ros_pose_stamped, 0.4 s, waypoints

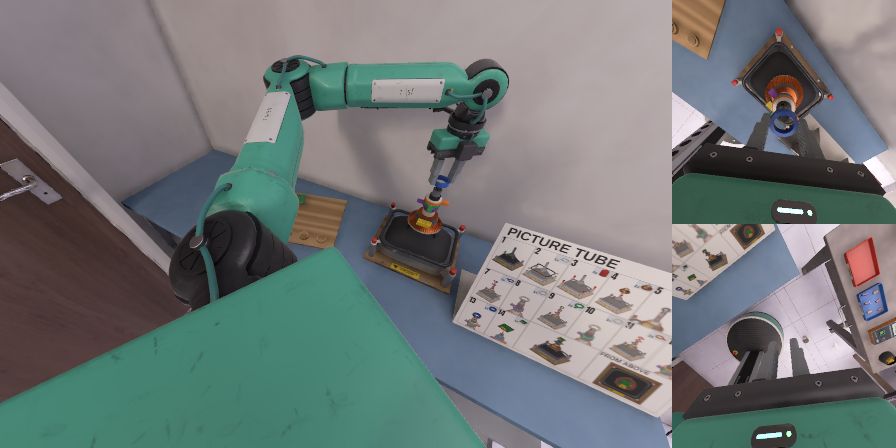R 454 -292 339, 1 0 -100, 17 -99 0, 18. L 569 335 306, 0 1 -100, 92 -39 0, 40. Base. Head 59 47. Camera 96 68 643, 35 59 -73, 86 -52 0
right_pose: {position: {x: 0.4538, y: -0.2916, z: 0.3390}, orientation: {x: 0.996, y: 0.086, z: 0.003, w: 0.002}}
right_gripper: {position: 0.0179}
left_pose: {position: {x: 0.5691, y: 0.3346, z: 0.3056}, orientation: {x: -0.832, y: -0.554, z: -0.003, w: 0.003}}
left_gripper: {position: 0.0396}
base: {forward: 0.0000, left: 0.0000, turn_left: 0.000}
head: {pan: 1.030, tilt: 0.819}

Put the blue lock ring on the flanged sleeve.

right_pose: {position: {x: 0.4540, y: -0.2917, z: 0.3389}, orientation: {x: 0.996, y: 0.086, z: 0.003, w: 0.002}}
left_pose: {position: {x: 0.5693, y: 0.3354, z: 0.2774}, orientation: {x: -0.832, y: -0.554, z: -0.005, w: -0.003}}
left_gripper: {position: 0.0297}
head: {pan: 1.027, tilt: 0.819}
